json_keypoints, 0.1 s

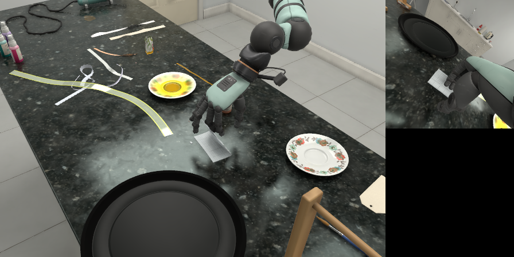R 469 315 51, 5 0 -100, 100 -3 5, 36, tips 15 3 124, 21 54 125, 5 54 125, -16 106 122, -40 102 103. Base. Camera 908 834 624, -43 -63 -65, -83 56 -1
{"arm": {"points": [463.4, 314.9, 170.6, 441.2, 315.5, 49.4, 497.4, 313.9, 52.1], "thumb": [15.4, 3.0, 124.4], "index": [21.1, 54.3, 125.1], "middle": [5.0, 54.1, 125.2], "ring": [-16.1, 106.2, 121.7], "little": [-39.7, 102.0, 103.2]}, "base": [0.0, 0.0, 0.000]}

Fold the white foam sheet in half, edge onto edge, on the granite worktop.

{"arm": {"points": [451.3, 315.0, 186.6, 428.9, 315.3, 65.4, 485.2, 313.7, 68.1], "thumb": [15.3, 3.0, 124.3], "index": [21.0, 54.2, 125.1], "middle": [5.0, 54.6, 125.3], "ring": [-16.1, 106.2, 121.8]}, "base": [0.1, 0.0, 0.000]}
